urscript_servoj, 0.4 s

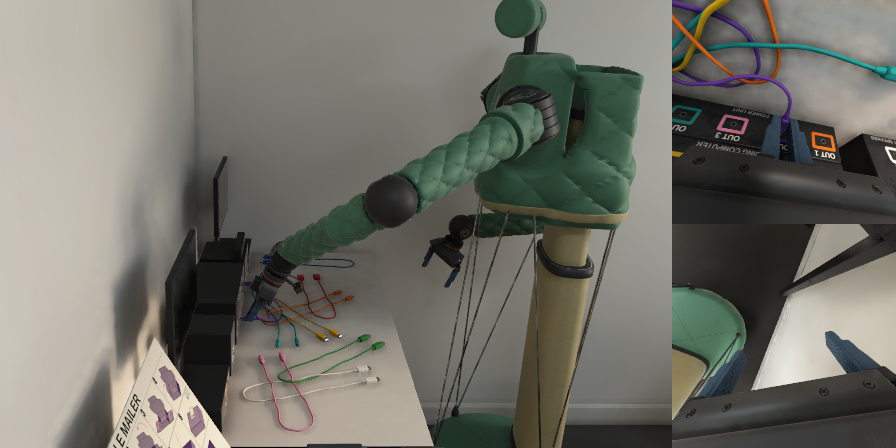R joints -48 9 -12 135 -17 -70 150, 247 -225 -5, 33 -15 -93, 68 -65 34, 110. L joints 70 50 -108 95 39 -50 81, 802 340 44, 45 8 -89, -17 99 0, 11. Torso joints 872. Base. Camera 413 2043 889, 9 -95 -31, -99 -11 4
servoj([-0.8417, 0.1645, -0.2023, 2.3618, -0.2916, -1.2255, 2.6255]) # right
rq_move(0) # right
servoj([1.2149, 0.8708, -1.8766, 1.6587, 0.6830, -0.8773, 1.4169]) # left
rq_move(230) # left
set_torso([0.872])
set_base([0.000, 0.000, 0.0000])

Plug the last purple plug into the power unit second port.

servoj([-0.8389, 0.1640, -0.2026, 2.3605, -0.2911, -1.2284, 2.6246]) # right
servoj([1.2163, 0.8524, -1.8698, 1.6136, 0.7105, -0.8605, 1.3852]) # left
rq_move(255) # left
set_base([0.000, 0.000, -0.0001])
